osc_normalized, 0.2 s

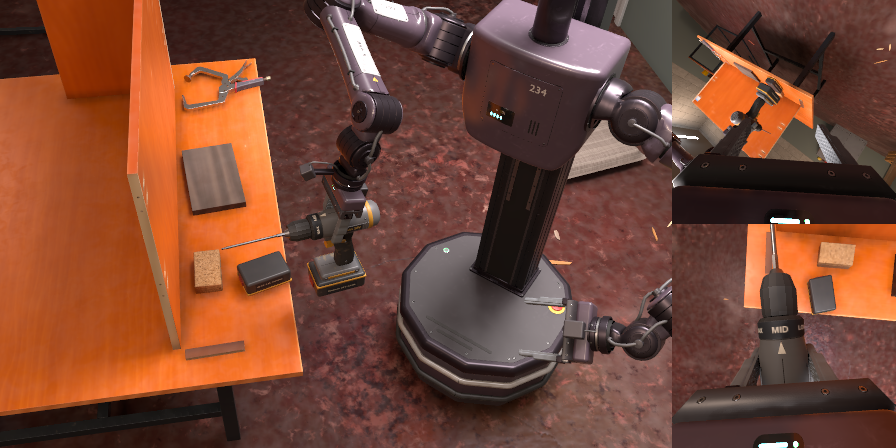R 533 -194 298, 20 -14 -97, -57 -82 0, 58. L 473 235 233, 18 -90 -39, 77 37 -51, 90. Camera 1380 408 1423, -56 -39 -73, -58 81 1

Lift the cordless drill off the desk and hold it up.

[-0.123, 0.023, 0.023, 0.002, -0.005, -0.276, 0.13, 0.002, -0.327, -0.052, -0.114, -0.178, -0.164, -0.64]
